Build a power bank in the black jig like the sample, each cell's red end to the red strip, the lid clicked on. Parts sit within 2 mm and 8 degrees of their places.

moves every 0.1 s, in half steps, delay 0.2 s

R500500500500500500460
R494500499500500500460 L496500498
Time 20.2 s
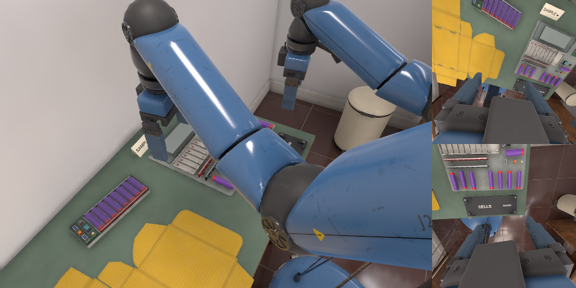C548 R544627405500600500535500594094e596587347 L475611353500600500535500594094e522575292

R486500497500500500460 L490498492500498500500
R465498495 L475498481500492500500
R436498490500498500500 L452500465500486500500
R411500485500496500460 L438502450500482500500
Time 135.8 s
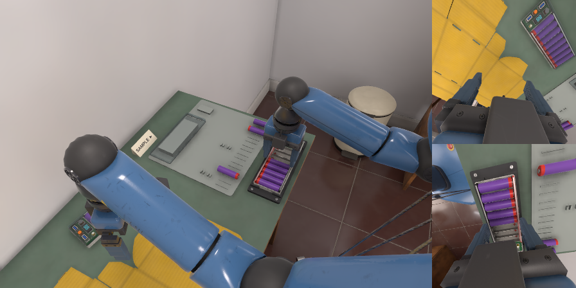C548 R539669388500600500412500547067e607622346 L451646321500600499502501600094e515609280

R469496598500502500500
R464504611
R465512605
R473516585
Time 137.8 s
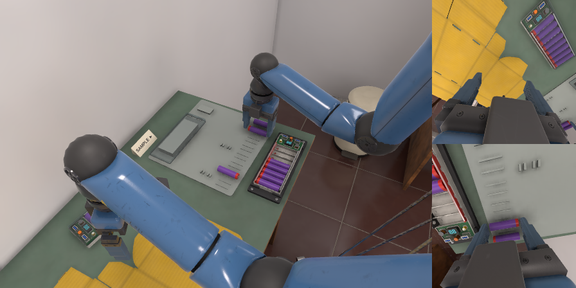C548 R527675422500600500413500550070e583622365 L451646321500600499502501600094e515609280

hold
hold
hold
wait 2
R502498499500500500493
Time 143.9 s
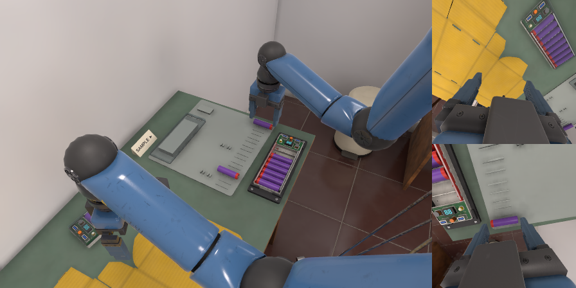C548 R533672431500600500413500549070e583621368 L451646321500600499502501600094e515609280

R499504498
R499510498
R500510500
R500508500
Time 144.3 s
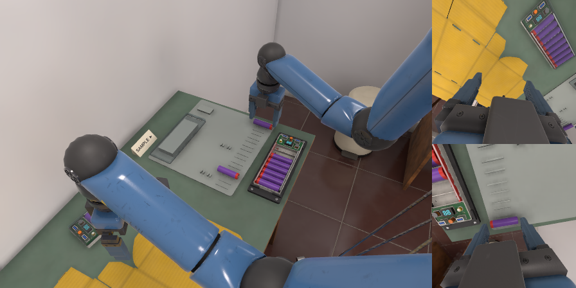C548 R533673431500600500413500549070e583621368 L451646321500600499502501600094e515609280

R500508500
R500506500499500498488
hold
hold
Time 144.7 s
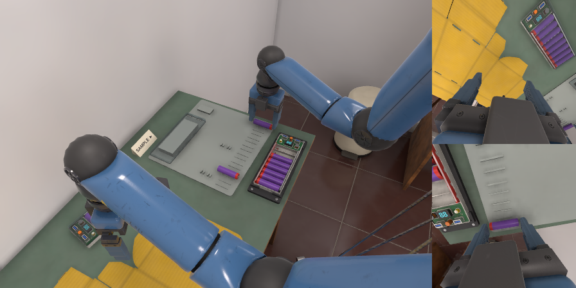C548 R533675431500600500413500549070e583621368 L451646321500600499502501600094e515609280

hold
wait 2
R500498500500500500493
R500492500500500500504
R500482500
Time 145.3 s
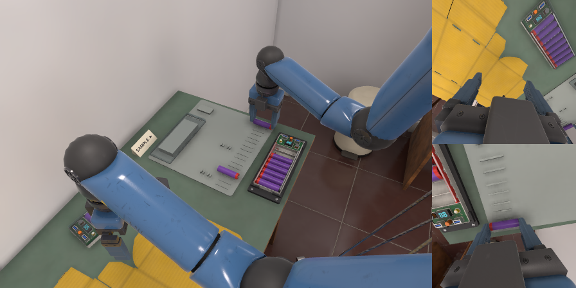C548 R532675431501600500413500549063e582621369 L451646321500600499502501600094e515609280

R502472499
R502466499500502500500
R501468497500508500500
R502474492500518500500
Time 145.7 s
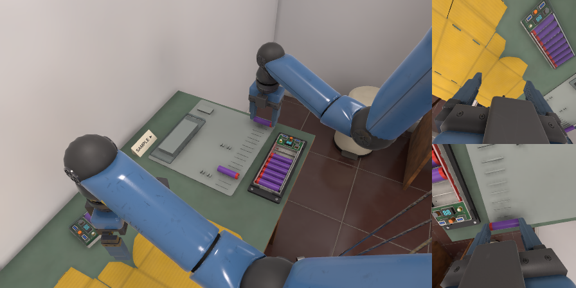C548 R533672431500600500413500549063e582621369 L451646321500600499502501600094e515609280

R505482482500542500500
R509488474500566500500
R512494468500582500500
R513498465498590501500
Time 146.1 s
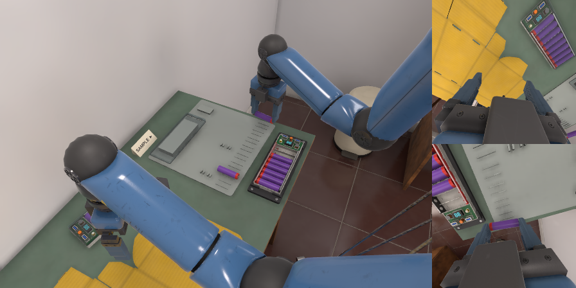C548 R533666429500600500423500564063e583621368 L451646321500600499502501600094e515609280

R513500465498592501500
R513500465500594500500
R512500463500594500500
R512500463500594500500
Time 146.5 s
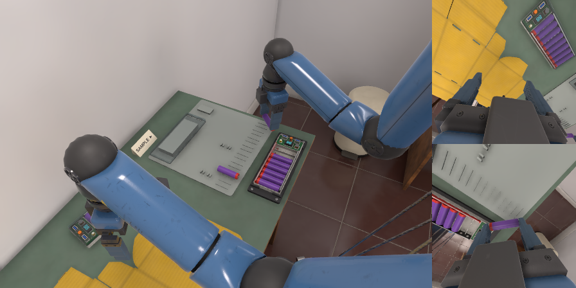C548 R536665421500600500479500598063e587622362 L451646321500600499502501600094e515609280

R513498465500594500500
R513498465498594501500
R513500465498594501500
R512500463500594500500
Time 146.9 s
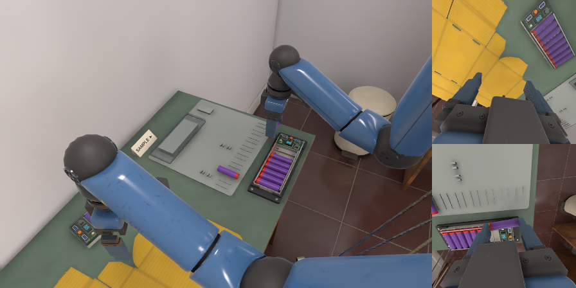C548 R538665413500600501549499587063e592623356 L451646321500600499502501600094e515609280

R512500463500594500500
R513500465500594500500
R513502465500594500500
R513504465498590501500
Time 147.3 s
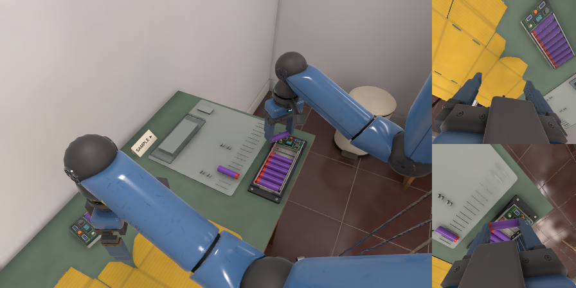C548 R541665405500600500594500534063e597623351 L451646321500600499502501600094e515609280

R510506472498574501500
R507506478500558500500
R506506487500536500500
R501504494500516500500
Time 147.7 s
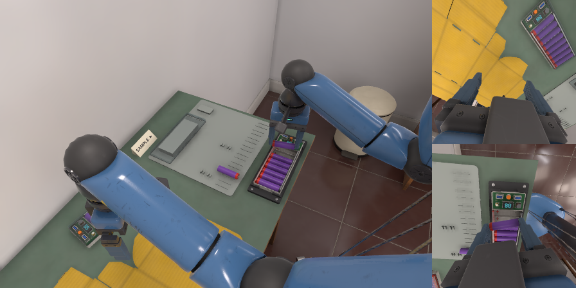C548 R544666398500600500595500469063e603622347 L451646321500600499502501600094e515609280

R502504499500506500500
R500502500
hold
hold
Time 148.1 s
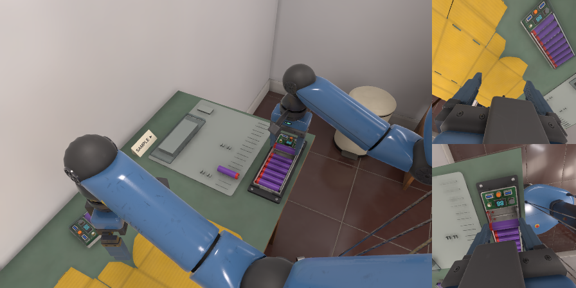C548 R544667396500600500588500453063e604622345 L451646321500600499502501600094e515609280

hold
R500504500
R500510500
R502514499
R502516499
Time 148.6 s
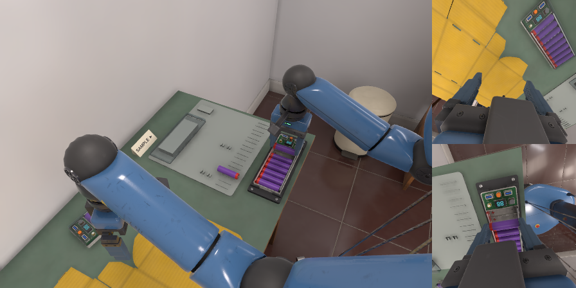C548 R544668396500600500588500453063e604622345 L451646321500600499502501600094e515609280

R500516500
R500514500
R500510500
R500506500
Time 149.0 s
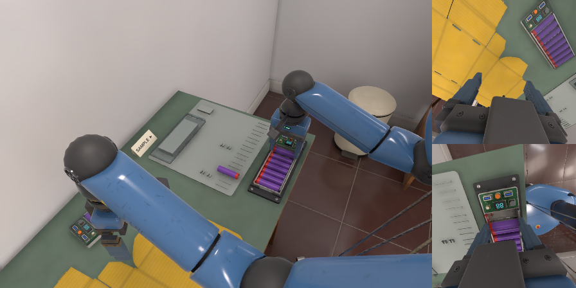C548 R544672396500600500588500453063e605622345 L451646321500600499502501600094e515609280

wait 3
R500498500500500500510
R500498500500500500504
hold
hold
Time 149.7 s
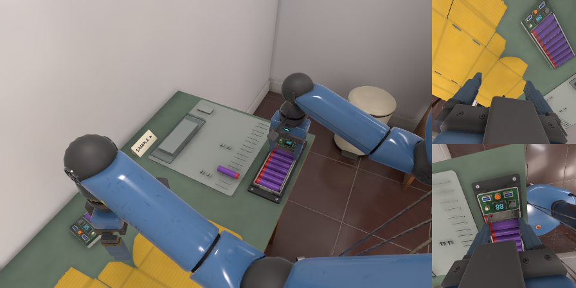C548 R544673396500600500588500453063e605622345 L451646321500600499502501600094e515609280

hold
hold
R500494500
R500482500
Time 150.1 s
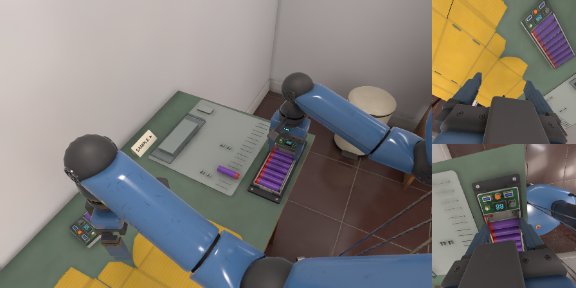C548 R544673396500600500588500453067e605622345 L451646321500600499502501600094e515609280

R497476499
R488480496
R468488488500502500503
R439492478
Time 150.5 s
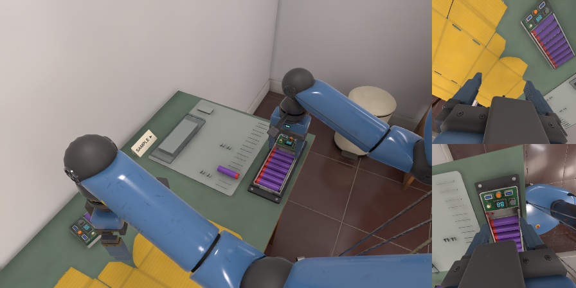C548 R544669396500600500588500453067e605622345 L451646321500600499502501600094e515609280

R416494472
R403498466
R399502464498502501500
R399506464
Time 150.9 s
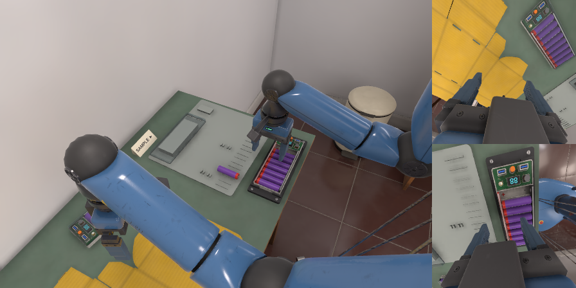C548 R529668391500600501588500452070e599623351 L451646321500600499502501600094e515609280

R408510467
R427516474498502501500
R450516483
R473514492
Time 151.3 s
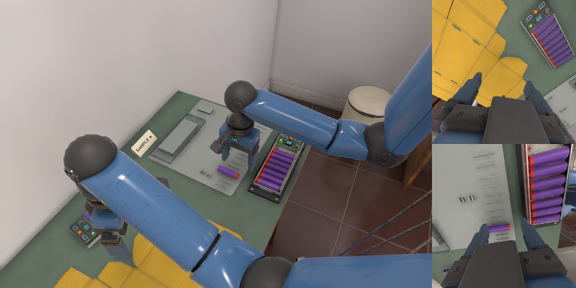C548 R508670384500600500587500451070e584622358 L451646321500600499502501600094e515609280

R489508495
hold
R500500500
hold
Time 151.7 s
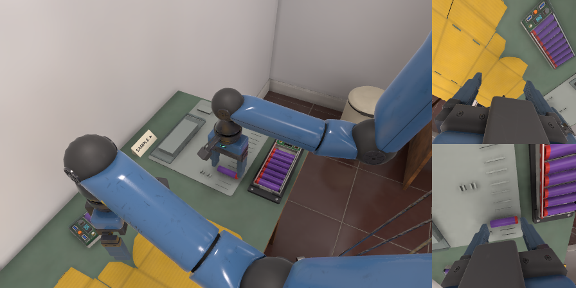C548 R503672382500600500587500451070e579622359 L451646321500600499502501600094e515609280

hold
R501504502
R501508502
R501510502502500499500
R500508500
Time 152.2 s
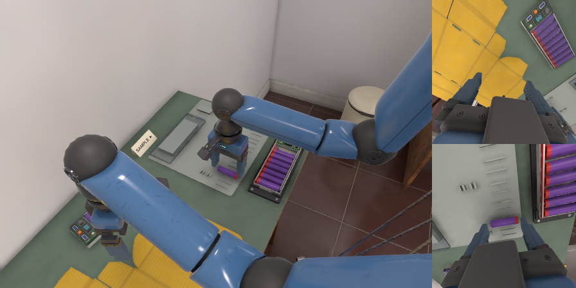C548 R503673382500600500587500451070e579622359 L451646321500600499502501600094e515609280

R499506498
R500504500500500500488
R500502500
hold
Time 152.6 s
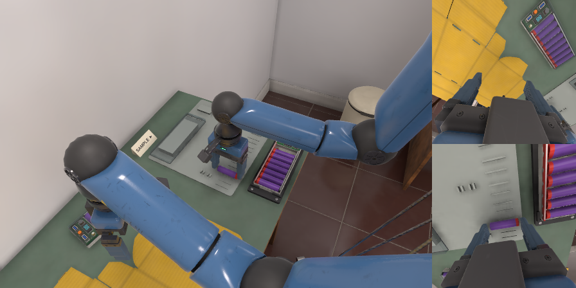C548 R503675382500600500587500451070e579622359 L451646321500600499502501600094e515609280

hold
hold
hold
R500498500501500502493
R500492500501500502504
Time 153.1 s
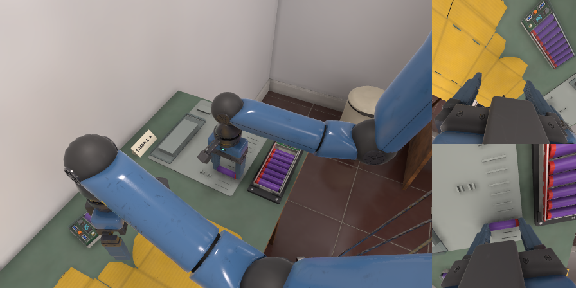C548 R503675382501600500587500451063e579622359 L451646321500600499502501600094e515609280

R502484499
R502472499
R501466502500498500500
R504468502499492498500
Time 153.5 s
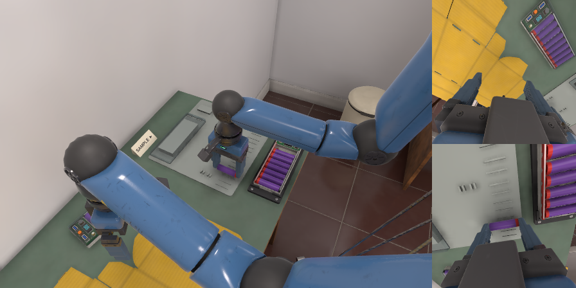C548 R503673382500600501587501451063e579622359 L451646321500600499502501600094e515609280

R509474503499482498500
R520482508500458500500
R533488514500432500500
R543494517500416500500
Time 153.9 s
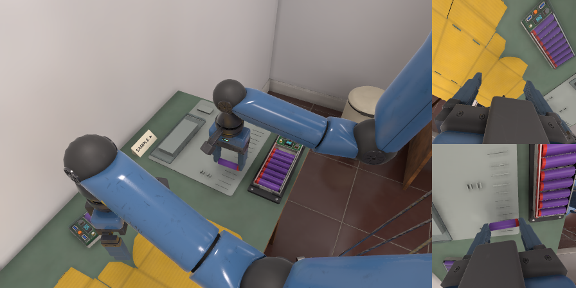C548 R504666383500600500592500461063e579622359 L451646321500600499502501600094e515609280

R547498519500408500500
R547500519500406500500
R545500520502406499500
R545500520502404499500
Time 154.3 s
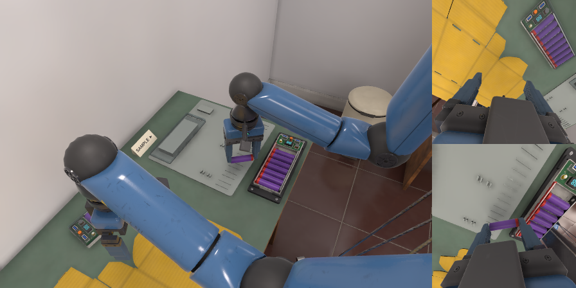C548 R514665387499600500597501525063e585622358 L451646321500600499502501600094e515609280

R547500519502404499500
R547498519500404500500
R546498518500404500500
R547500519502404499500
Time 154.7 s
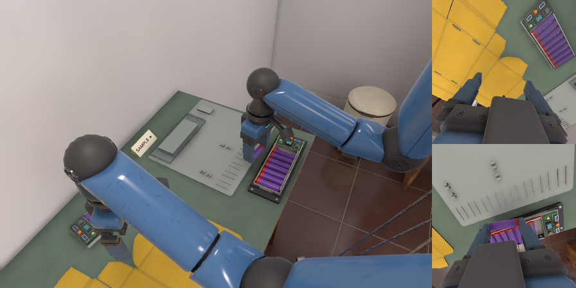C548 R524665391500600500556500583063e592623355 L451646321500600499502501600094e515609280

R545500520502404499500
R545500520502404499500
R545500520502404499500
R546502518502406499500
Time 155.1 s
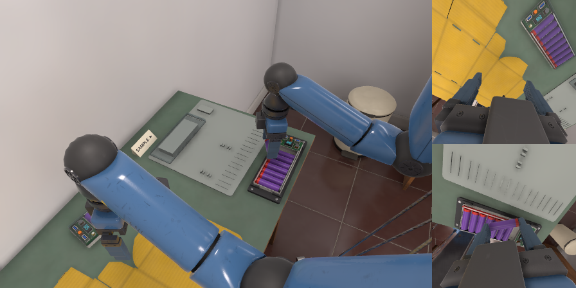C548 R534665395500600500485500599063e598623352 L451646321500600499502501600094e515609280

R543502517500410500500
R536506514500424500500
R528508513502442499500
R517506508502464499500
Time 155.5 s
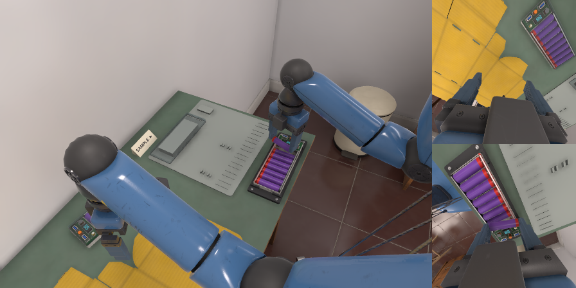C548 R543666400499600500426500567063e602622347 L451646321500600499502501600094e515609280

R507504503500482500500
R503502501
R502502499500498500500
R500500500
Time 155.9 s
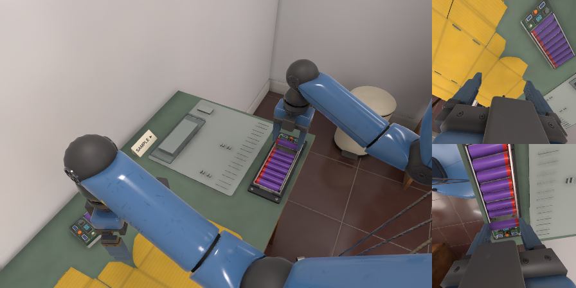C548 R547667401500600500412500547063e603622346 L451646321500600499502501600094e515609280

hold
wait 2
R500504500
R501510497
R501514497
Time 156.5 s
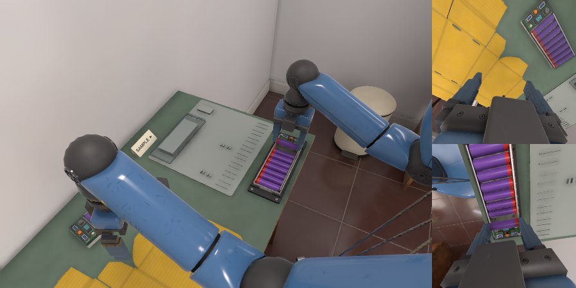C548 R547668401500600500412500547063e603622345 L451646321500600499502501600094e515609280

R500516500
R500516500
R500514500
R500510500
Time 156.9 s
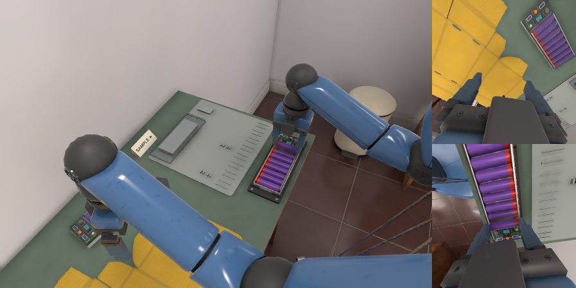C548 R547671401500600500412500547063e603622345 L451646321500600499502501600094e515609280

R500506500
hold
hold
hold
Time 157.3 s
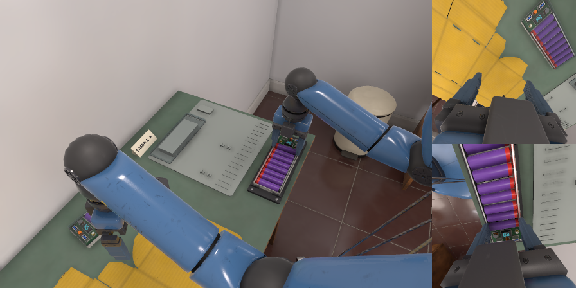C548 R547673401500600500412500547063e603622345 L451646321500600499502501600094e515609280

R500500500500500500510
R500500500500500500504
hold
hold
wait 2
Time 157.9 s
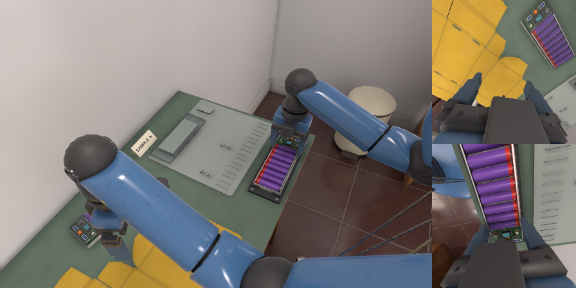C548 R547673401500600500412500547073e603622345 L451646321500600499502501600094e515609280

R500492500
R500480500
R496476501
R485480503
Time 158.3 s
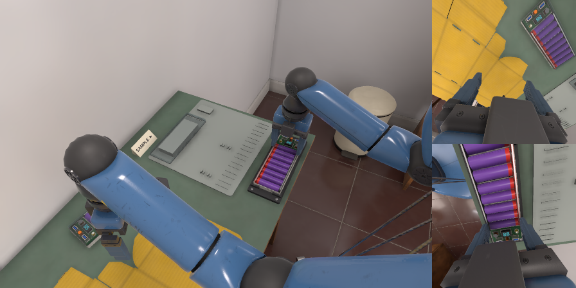C548 R547672401500600500412500547067e603622345 L451646321500600499502501600094e515609280

R459488511500500500517
R422494521
R395496527499502498500
R379498531
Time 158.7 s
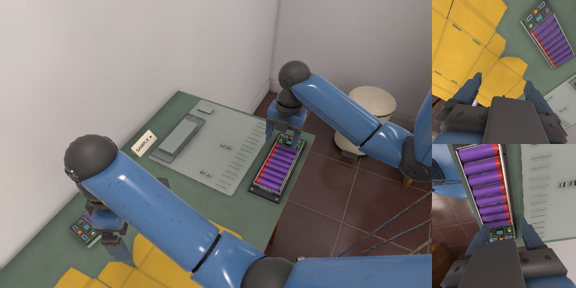C548 R540668402500600500412499547068e600623348 L451646321500600499502501600094e515609280

R372498532
R371498534
R372498532
R372498532501502502500
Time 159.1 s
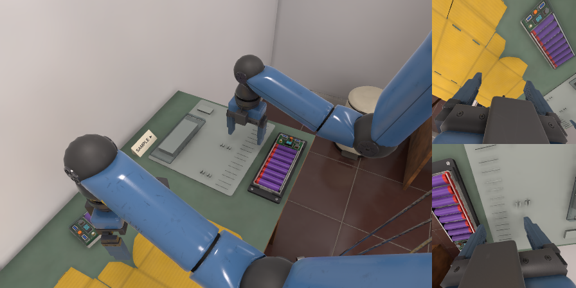C548 R513668409501600500412501548084e581622363 L450646321500600499502501600094e515609280

R376500530
R380504530
R394510528
R410514524
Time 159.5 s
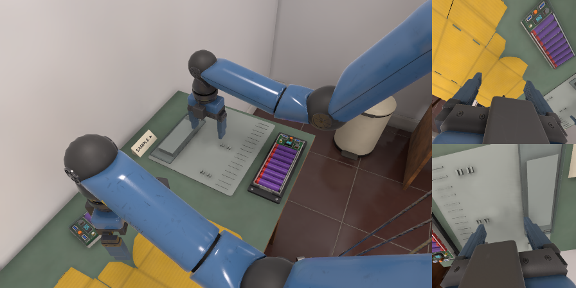C548 R485668416501600500413501549084e557612376 L451646321500600499502501600094e515609280

R433516518
R462514511
R484510506
R497506502
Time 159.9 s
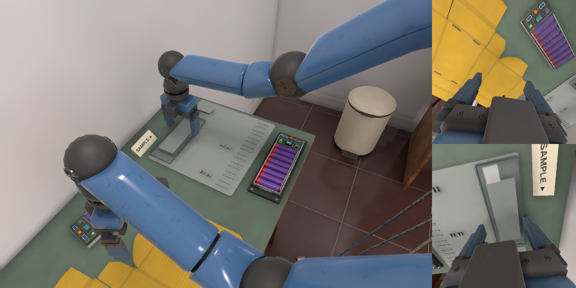C548 R467672420501600500413501549084e537596384 L450646321500600499502501600094e515609280

hold
hold
hold
R500504500500502500500
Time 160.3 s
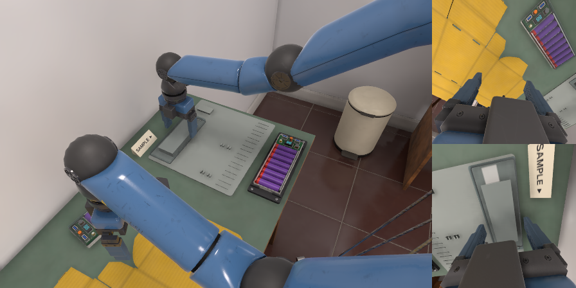C548 R466673421500600500413500549084e534593385 L451646321500600499502501600094e515609280

R502508499
R502512499
R500516500
R500512500
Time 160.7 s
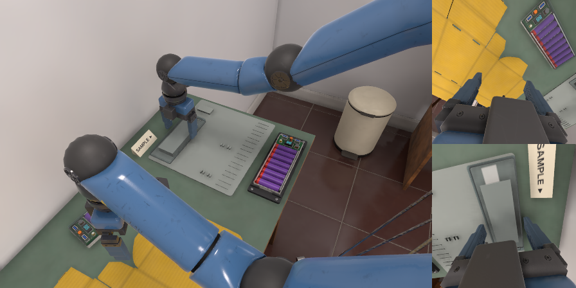C548 R466674421500600500413500549084e534593385 L451646321500600499502501600094e515609280

R500506500
R500502500
R500500500
R502500499500500500485
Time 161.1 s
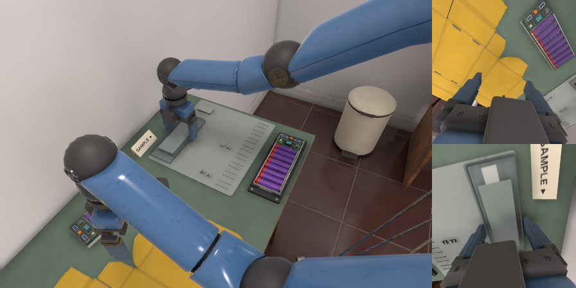C548 R466676421500600500413500549084e533591386 L451646321500600499502501600094e515609280

hold
hold
hold
hold
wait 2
